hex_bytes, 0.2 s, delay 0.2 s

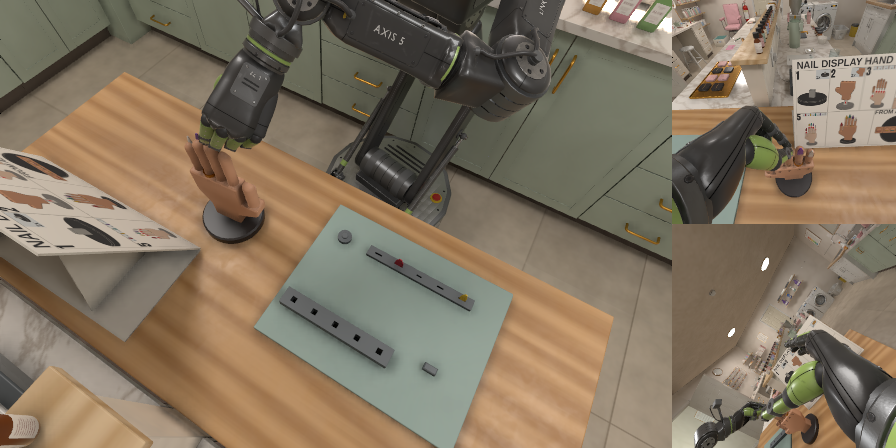R -349 302 732, 45 -17 -88, -89 -5 -45, 96, tips 15 -12 123, 21 106 124, 4 106 125, -13 107 122, -28 104 102. L -171 410 366, -51 85 14, 23 -2 97, 0, tips 15 -42 124, 17 -52 125, 7 -45 63, -10 -43 56, -22 -42 51. Base. Camera 643, 1 87 48, 100 -1 0

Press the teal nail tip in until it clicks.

8008008008008008000008008008008008008008008008008008008008008008007FF8037FD800800800FFF800800800800800800800800800800800800800800800800800800
